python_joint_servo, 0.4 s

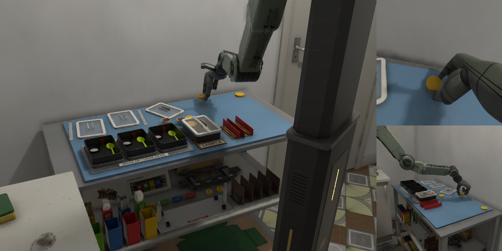R joints 46 29 55 16 -48 -2, 613 -448 887, 19 17 -97, 69 -72 0, 23, tips 20 27 148, 20 86 150, 8 52 78, -13 49 71. Torso joints 794. Base. Camera -414 986 1599, 55 -70 -45, -78 -62 1
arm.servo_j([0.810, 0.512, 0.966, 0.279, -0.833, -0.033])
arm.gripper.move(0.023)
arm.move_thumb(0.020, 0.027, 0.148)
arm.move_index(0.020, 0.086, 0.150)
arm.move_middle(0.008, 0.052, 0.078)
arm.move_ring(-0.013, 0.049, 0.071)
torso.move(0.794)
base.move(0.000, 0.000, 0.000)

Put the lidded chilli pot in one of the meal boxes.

arm.servo_j([0.710, 0.343, 1.324, 0.154, -0.991, 0.177])
arm.gripper.move(0.008)
arm.move_thumb(0.021, 0.036, 0.147)
arm.move_index(0.021, 0.076, 0.148)
arm.move_middle(0.008, 0.054, 0.076)
arm.move_ring(-0.013, 0.051, 0.067)
